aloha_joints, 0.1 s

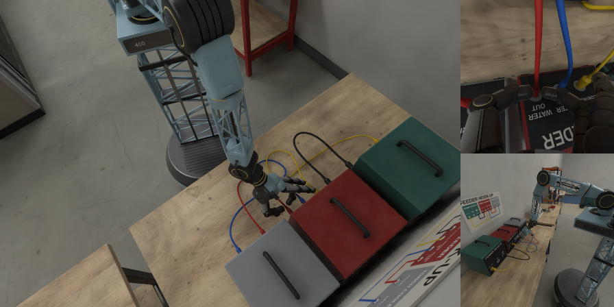R joints -19 69 -1 100 -41 -28 -49, 753 308 944, 40 44 -80, -41 87 27, 13, tips 0 -19 158, 30 109 169, 0 17 161, -30 111 168. Torso joints 836. Base. Camera 1019 142 1952, -47 1 -88, 22 97 -11
[-0.330, 1.211, -0.026, 1.742, -0.712, -0.496, -0.860, 0.08, 0.000, -0.019, 0.158, 0.030, 0.109, 0.169, 0.000, 0.017, 0.161, -0.030, 0.111, 0.168, 0.836, 0.000, 0.000, 0.000]

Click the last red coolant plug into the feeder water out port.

[-0.329, 1.169, -0.026, 1.785, -0.714, -0.497, -0.860, 0.22, 0.000, -0.031, 0.159, 0.030, 0.123, 0.158, 0.000, 0.028, 0.160, -0.030, 0.121, 0.160, 0.836, 0.000, 0.000, 0.000]
